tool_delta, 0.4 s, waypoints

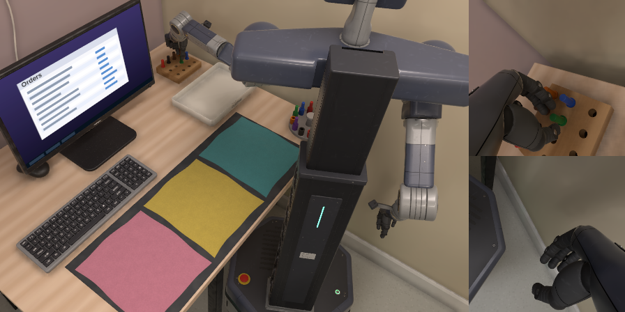R 588 1340 855, -4 95 -29, 12 30 95, 30, tips 15 24 125, 21 69 125, 4 69 125, -12 70 122, -28 72 109. L -174 1051 1487, 0 100 0, 33 0 -94, 20, tips 15 -29 124, 23 -64 126, 7 -64 126, -10 -41 66, -21 -39 60. Base. Camera 1843, 3 74 67, 100 -4 0

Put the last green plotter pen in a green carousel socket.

R500500500500500500499t500500500i500500500m500500501r500501500l501500500 L501500515500500500501t500501501i501500500m500500500r500500499l500500499
